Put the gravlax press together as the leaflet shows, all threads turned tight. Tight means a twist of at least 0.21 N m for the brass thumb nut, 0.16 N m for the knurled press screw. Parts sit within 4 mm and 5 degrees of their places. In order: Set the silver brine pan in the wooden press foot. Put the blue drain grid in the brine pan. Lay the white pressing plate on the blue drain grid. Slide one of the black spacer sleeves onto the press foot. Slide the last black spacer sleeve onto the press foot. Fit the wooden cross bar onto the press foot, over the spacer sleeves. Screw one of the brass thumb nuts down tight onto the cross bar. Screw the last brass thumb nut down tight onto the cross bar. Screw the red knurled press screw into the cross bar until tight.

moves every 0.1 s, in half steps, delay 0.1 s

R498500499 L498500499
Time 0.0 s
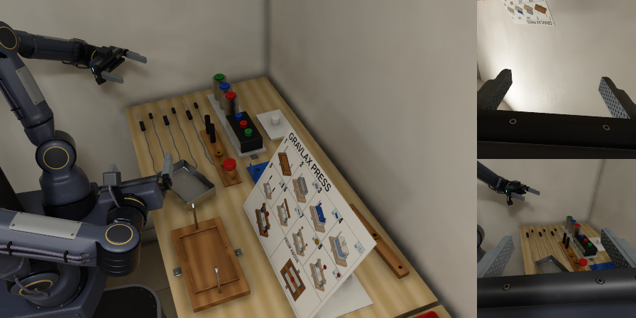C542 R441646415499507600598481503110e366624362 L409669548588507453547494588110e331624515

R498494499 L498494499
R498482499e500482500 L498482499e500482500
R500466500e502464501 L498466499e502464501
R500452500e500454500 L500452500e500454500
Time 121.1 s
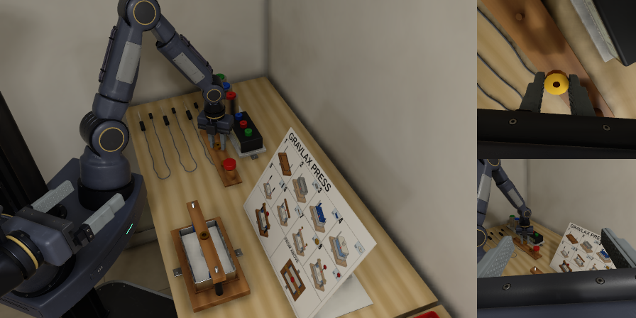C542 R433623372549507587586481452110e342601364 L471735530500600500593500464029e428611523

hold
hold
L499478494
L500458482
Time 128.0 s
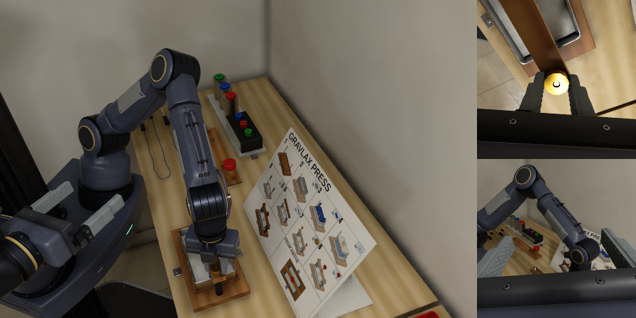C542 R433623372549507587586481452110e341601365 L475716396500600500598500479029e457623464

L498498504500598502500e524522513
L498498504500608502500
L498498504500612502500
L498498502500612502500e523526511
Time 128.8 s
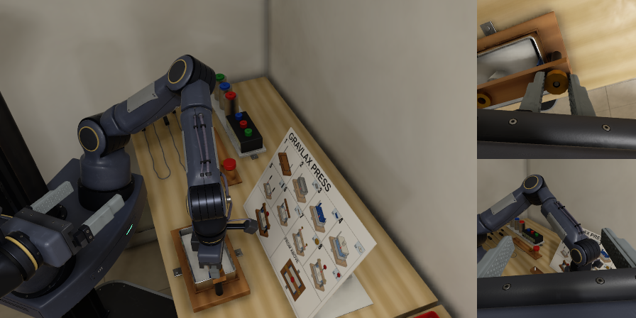C542 R433623372549507587586481452110e341601365 L475716396500600500482500402029e465631469

L498498502500554500500
L498498502500540500500
L498498502500536500500
L498498502500536500500e509512505
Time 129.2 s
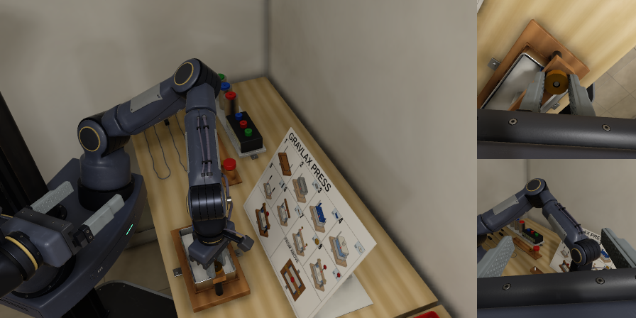C542 R433623372550507587586481452110e341601365 L475716396500600500439500421029e467634470

L498498502500542500500
L498498502500568500500
L498498502500594500500
L498498502500606500500e517528510
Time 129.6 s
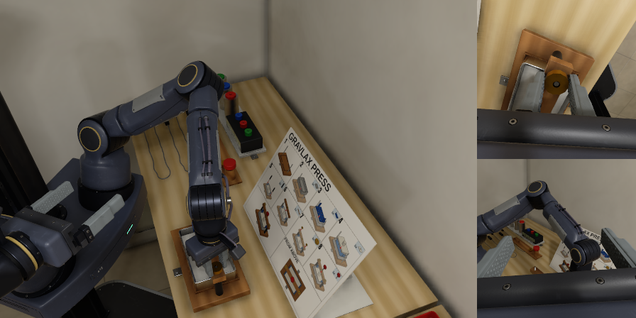C542 R433623372549507587586481452110e341601365 L475716396500600500419500441029e469637471

L498498502500612500500
L498498502500614502500
L498498502498612502500e515528506
L498498502498610502500
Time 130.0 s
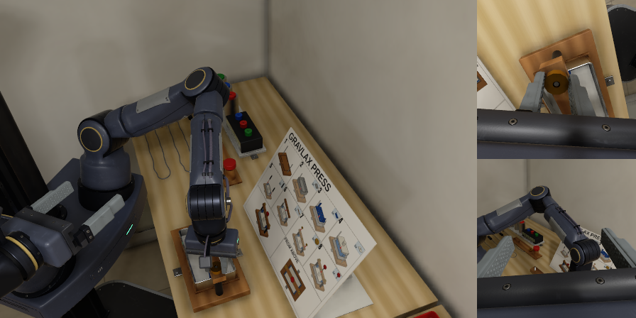C542 R433623372549507587586481452110e341601365 L475716396500600500403500525029e472642472

L498498502500610502500
L498498502500610502500e510524503
L498498502500610502500
L496498502500614502500e512530503
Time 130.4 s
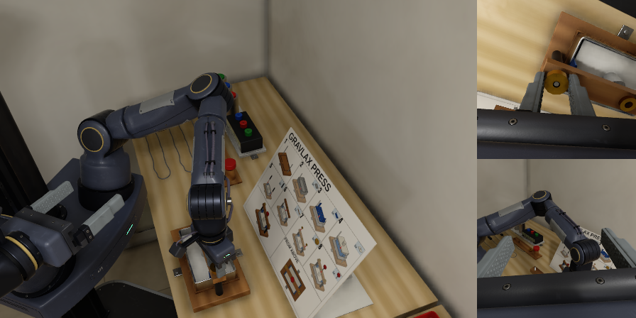C542 R433623372550507587586481452110e341601365 L475716396500600500451500587029e474647473

L496498502500612502500
L496498502500612502500
L496498502500612500500e508524501
L496498502498610500500
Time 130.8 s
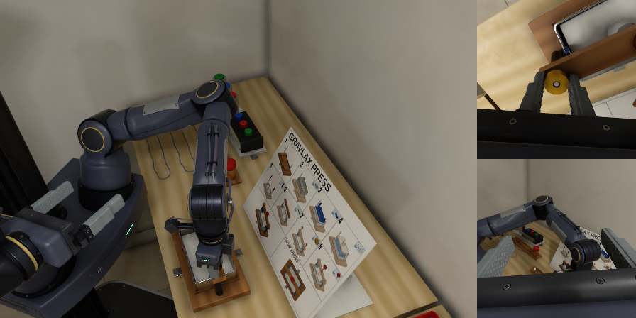C542 R433623372549507587586481452110e341601365 L475716396499600500531500595029e476652474

L498498502500608502500
L498498502500592502500e504516500
L498498502498568502500
L498498502498538500500
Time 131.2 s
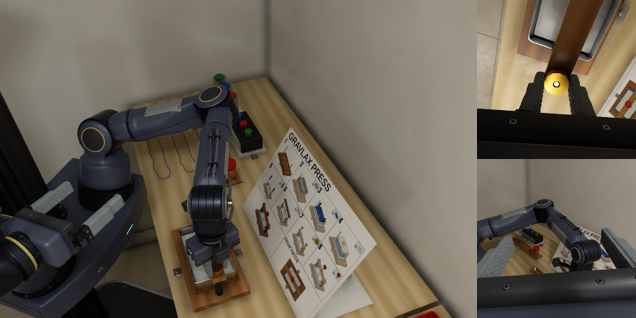C542 R433623372550507587586481452110e341601365 L475716396499600501588500548029e477656473

L498498502498514500500
hold
hold
L498498502500500500510
L498498502500496500509
